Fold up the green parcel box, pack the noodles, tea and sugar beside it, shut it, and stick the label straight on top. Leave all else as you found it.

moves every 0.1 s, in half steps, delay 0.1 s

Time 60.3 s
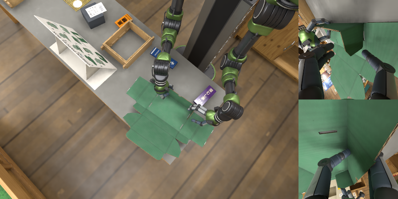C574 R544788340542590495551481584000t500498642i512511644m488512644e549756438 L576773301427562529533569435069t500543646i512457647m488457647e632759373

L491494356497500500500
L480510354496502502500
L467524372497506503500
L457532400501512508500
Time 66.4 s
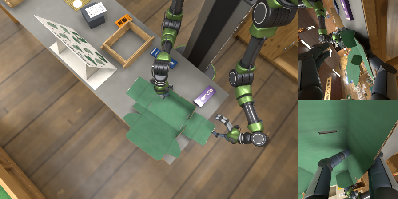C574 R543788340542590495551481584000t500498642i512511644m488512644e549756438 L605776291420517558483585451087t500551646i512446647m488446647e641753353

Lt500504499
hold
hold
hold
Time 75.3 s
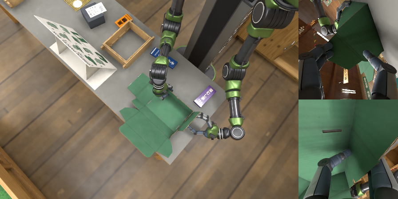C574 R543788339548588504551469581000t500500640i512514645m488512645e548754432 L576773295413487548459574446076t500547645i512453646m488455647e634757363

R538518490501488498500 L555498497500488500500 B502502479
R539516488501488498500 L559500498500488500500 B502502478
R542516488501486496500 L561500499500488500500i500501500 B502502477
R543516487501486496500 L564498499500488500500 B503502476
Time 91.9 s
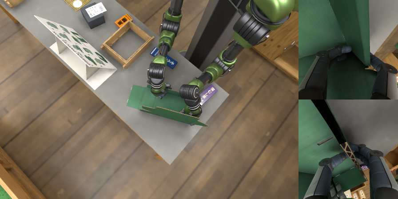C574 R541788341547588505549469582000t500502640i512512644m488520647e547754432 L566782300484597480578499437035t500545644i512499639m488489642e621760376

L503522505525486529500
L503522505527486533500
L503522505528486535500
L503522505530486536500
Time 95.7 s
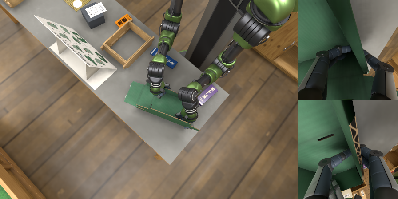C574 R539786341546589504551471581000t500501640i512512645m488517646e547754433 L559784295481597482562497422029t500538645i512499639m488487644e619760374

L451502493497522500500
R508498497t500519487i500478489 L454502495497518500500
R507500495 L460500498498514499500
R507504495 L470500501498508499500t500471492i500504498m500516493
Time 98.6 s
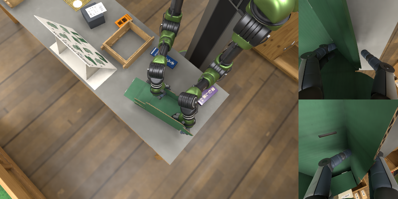C574 R539788340546589503551471581000t500501640i512513645m488515647e547754433 L555783290477596487557502418065t500542646i512462646m488459646e614760370

L507498504497494500500t500499500i500501500m500501500
L506496505499492502500t500495500i500505500m500504500
L506496508500490500500t500494499i500506499m500505500
L508494512502486501500t500494500i500506500
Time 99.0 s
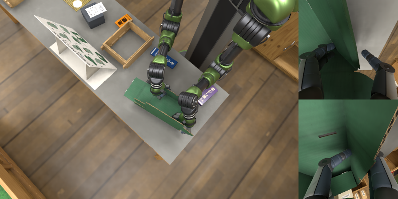C574 R539788340546589503551471581000t500501640i512513645m488515647e547754433 L556782290477596485560502420063t500540646i512461647m488460646e614760370

L510494516502482501500t500498500i500499500m500503500
Rt500513493i500482491m500485494 L511494518503478503500t500496500i500503500m500503500
Rt500512493 L510494519503476503500t500501500i500501500m500501500
Ri500483492m500486495 L509496521504476501500t500501500i500502500
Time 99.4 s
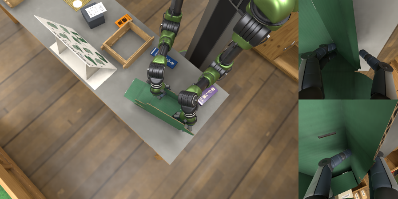C574 R539788340546589503551471581000t500501640i512512645m488516647e547754433 L558782292478596484566503425056t500536645i512462647m488464646e615760371

L509496521504476501500
L507496519503480500500
L505496515502484501500i500502500
hold
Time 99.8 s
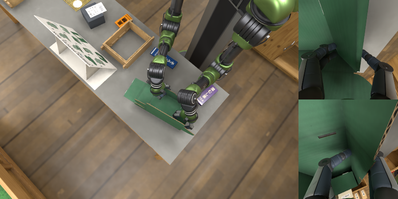C574 R539788340546589503551471581000t500501640i512512645m488516647e547754433 L559781295479596483576505435056t500537645i512463647m488464646e615760371

L503498505500494500500
hold
hold
hold
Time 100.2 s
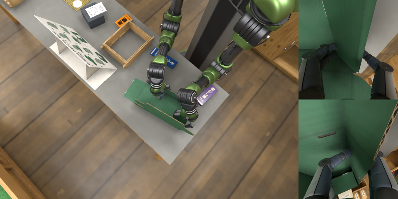C574 R539788340546589503551471581000t500501640i512512645m488516647e547754433 L559781296480596482578505438056t500537645i512464647m488464646e615760371

L502500504t500497500i500501500m500503500
Lt500494499i500505499m500504499
L503502505498500499500
L505504507497498497500t500495500i500506500m500504500
L506506508495498496500t500495500i500506500m500504500
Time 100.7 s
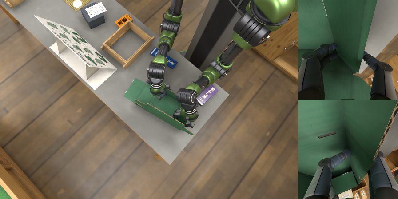C574 R539788340546589503551471581000t500501640i512512645m488516647e547754433 L559781296480596482578505438050t500534645i512466646m488467646e615760371

L505508510493498496500t500493499i500506500m500505500
L506508508493496496500t500492498i500507499m500505499
Rt500513493i500481491m500485494 L506508508491494498500t500491498i500507499m500506499
Rt500515491i500479489m500482493 L508510509489490501500t500490498i500507499m500505499
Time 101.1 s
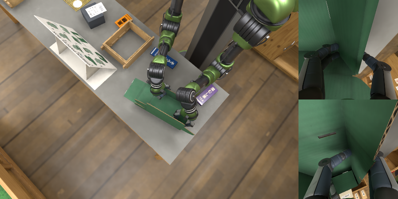C574 R539788340546589503551471581000t500501640i512512645m488516647e547754433 L560783296482596478579501439041t500530644i512471646m488473645e617760373

Rt500518488i500477487m500479491 L509510508487486502500t500490498i500507499m500505500
Rt500519487i500476486m500478490 L509510508486486504500t500489498i500508499m500505500
L508508506489486504500t500489498i500508499m500505500
Lt500489497i500509498m500506499
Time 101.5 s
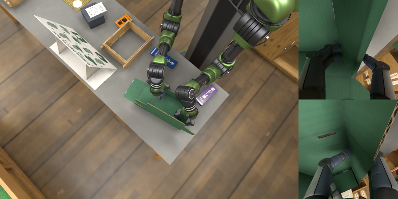C574 R539788340546589503551471581000t500501640i512512645m488516647e547754433 L562784297483594471583498445031t500525644i512475646m488479645e620760375

L502504504496494502500t500488497i500509498m500506499
L502502504t500487497i500509498m500506499
Lt500487496i500508498
L502500504t500486496i500508498m500506498
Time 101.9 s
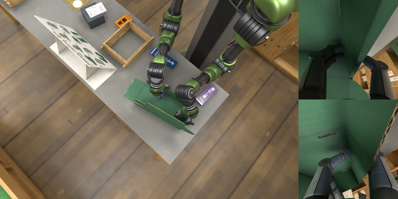C574 R539788340546589503551471581000t500501640i512512645m488516647e547754433 L562784297483593468585497448022t500521643i512481645m488484644e620760375

Lt500485495i500508498m500506498
L502500504502500504500t500485495m500507498
L502500504505500507500t500484495i500507498m500507498
L503500503508500515500i500508498m500507498
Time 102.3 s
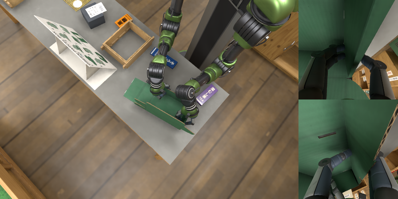C574 R539788341546589503551471581000t500501640i512512645m488516647e547754433 L563784296483593468585498448015t500518643i512485645m488487644e621760376

L504500501513500522500t500483494i500509497m500508497
L506500502516500527500i500510497m500509497
L506500502519500530500t500482493i500511496m500511496
L504502501521500531500t500482493i500511496m500512495
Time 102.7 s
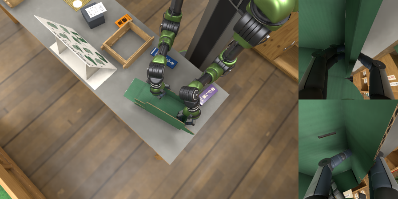C574 R539788341546589503551471581000t500501640i512512645m488516647e547754433 L563784296473593474585510448012t500516643i512486645m488487644e621759377

L506502500520500532500m500513495
L504502501521500534500t500483492i500510496m500513494
L506502502521502534500t500483493m500514494
L505502504520502532500t500482492i500509496m500516493
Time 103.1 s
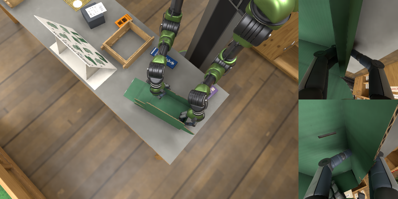C574 R539788341546589503551471581000t500501640i512512645m488516647e547754433 L564785295460590482582526450005t500512642i512490644m488489644e621759379

L505500504519500530500i500509496m500517492
Rt500518489i500475486m500479491 L502502504513500522500t500482492i500510496m500518491
L500502506508500512500i500511495m500520490
L496502507498500496500t500482492i500512495m500521489
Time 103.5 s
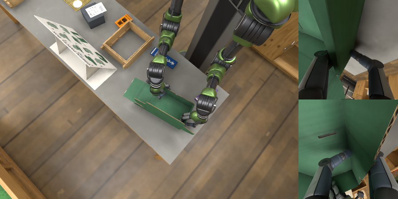C574 R539788341546589503551471581000t500501640i512512645m488516647e547754433 L564785295447584490577543453004t500511641i512491644m488488645e620759380

L495504509490500484500
L494506510483500470500t500481491i500513494m500523488
L494508510479500463500
L494510510477500459500t500480490i500514493m500523487
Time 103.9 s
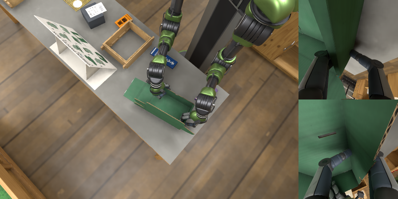C574 R539788341546589503551471581000t500501640i512512645m488516647e547754433 L564785295451586487579537451004t500510641i512491644m488488645e620759380

L494512510475500458500
L494514510476500461500
L494514510479500463500
L495514509484500473500t500476487i500516492m500517492
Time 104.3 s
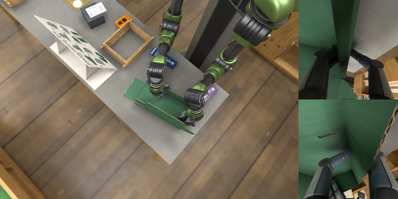C574 R539788341546589503551471581000t500501640i512512645m488516647e547754433 L564785295473592473585510448003t500511642i512491643m488491643e622759377

L496516507490500481500
L496514507496500489500
hold
L499514507
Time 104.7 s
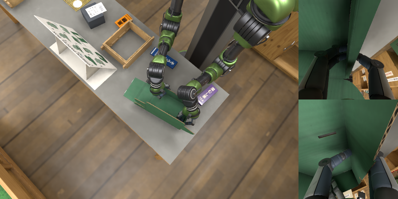C574 R539788341546589503551471581000t500501640i512512645m488516647e547754433 L564785296482593467585498448003t500512642i512492643m488492643e621760376

hold
hold
Lt500487494i500508497m500508497
Lt500499500i500501500m500501500
Lt500501500i500499500m500499500
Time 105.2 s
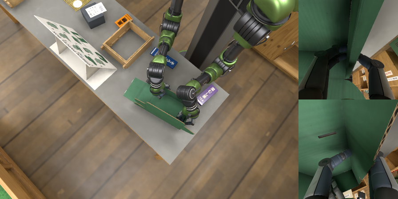C574 R539788341546589503551471581000t500501640i512512645m488516647e547754433 L564785296483593467585497448004t500513642i512492643m488492643e621760376

Lt500502500i500497500m500497500
Lt500502499i500496500m500496500
Lt500504500i500492501m500492501
Lt500507502i500491503m500491503
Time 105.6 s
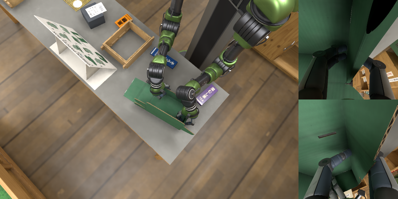C574 R539788340546589503551471581000t500501640i512512645m488516647e547754433 L564787296483593468585498447013t500518643i512487643m488488643e622760376

Rt500516490i500476486m500481492 Lt500508503i500491503m500491503
Rt500511494i500480489m500486495 Lt500505502i500494502
Rt500510495i500481490m500487495 L500496500t500501501i500496501m500496501
L500494500
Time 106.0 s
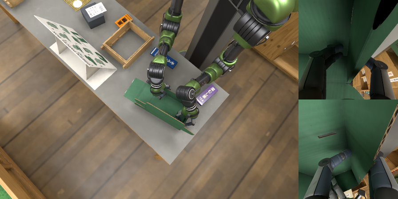C574 R539788340546589503551471581000t500501640i512512645m488516647e547754433 L564787296483593468585498447028t500524645i512479646m488479646e622759376

L500490500m500498501
L500482503
L500468503498504499500
L502448501498508499500
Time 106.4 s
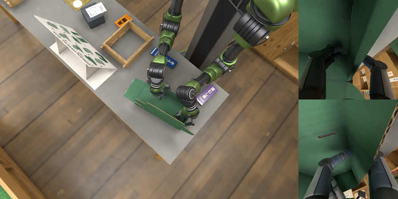C574 R539788340546589503551471581000t500501641i512512645m488516647e547754433 L563785296483593468585498447029t500524646i512478646m488477647e621760376

L500426500498512496500
L504414498498518493500
L510414501497524492500
L519428506498528490500
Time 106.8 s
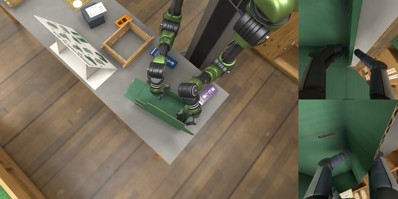C574 R539788340546589503551471581000t500501641i512512645m488516647e547754433 L564773296483593469580495440029t500524646i512478646m488477647e618760374

L529448512498528493500
L534468516498522493500
L530482515498516496500
L519490511
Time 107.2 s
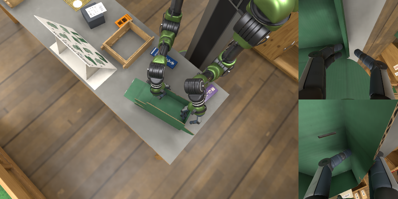C574 R539788340546589503551471581000t500501641i512512645m488516647e547754433 L568767297482594470572492431029t500524646i512478646m488477647e620760375

hold
L505498504
hold
hold
L502500501507506495500
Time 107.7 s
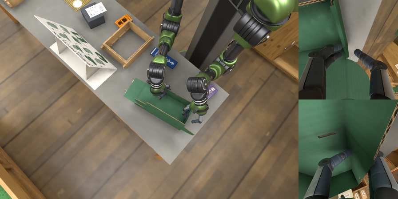C574 R539788340546589503551471581000t500501641i512512645m488516647e547754433 L569766298482594470570491429029t500524646i512478646m488477647e622759377

L502500501515514489500
L501504498527526478500
L500506497536536470500
L501514496539538467500
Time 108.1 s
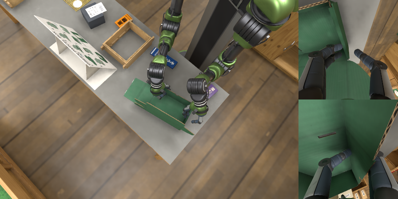C574 R539788340546589503551471581000t500501641i512512645m488516647e547754433 L569767298485596477565492425029t500524646i512478646m488477647e619760375

L501518496535534472500
L501524498524524481500
Rt500514492i500479488m500485494 L502528501
Rt500513492 L503532503
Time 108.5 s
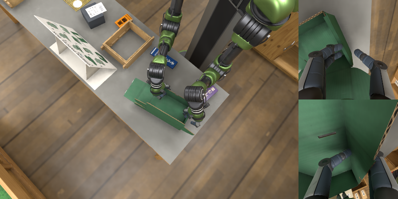C574 R539788340546589503551471581000t500501641i512512645m488516647e547754433 L570769298498600497550498413029t500524646i512478646m488477647e612760368

Rt500511494i500481490m500488496 L503536503i500498502
Rt500514491i500479488m500485494 L504538501i500497504
Rt500517489i500477486m500483493 L506538500i500496505
Rt500519487i500475485m500481492 Li500494507
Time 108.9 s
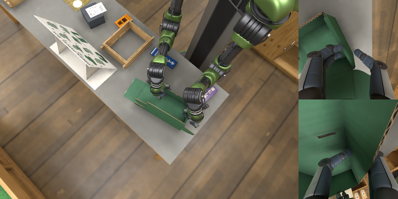C574 R539788340546589502551471581000t500500640i512512645m488515647e547754433 L569771298499600500547501412028t500524646i512481642m488477647e611760367

L505536497i500493508
Li500492509
L505534497497500497500i500491510
Li500490511
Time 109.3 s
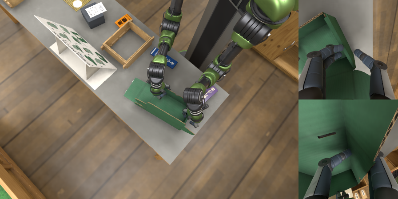C574 R539788340546589502551471581000t500501640i512512644m488515647e547754433 L569771298499600501547501412028t500524646i512481641m488477647e611760367

Li500488511
L507536498
hold
hold
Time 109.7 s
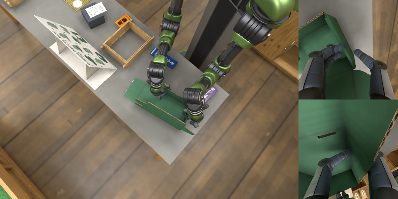C574 R539788340546589502551471581000t500501640i512512644m488515647e547754433 L569770298500600502547502412027t500524646i512481643m488477647e611760366

R499498502t500510495i500487494m500490497 L507530498i500487509
R499496502t500499500i500499500m500499500 L507518498
R499492502t500499500i500501500m500501500 L507500498
R500492500t500498500i500503500m500503500 L506482500i500486508
R502490501499498502500t500497499i500503499m500504499 L504472501i500486506
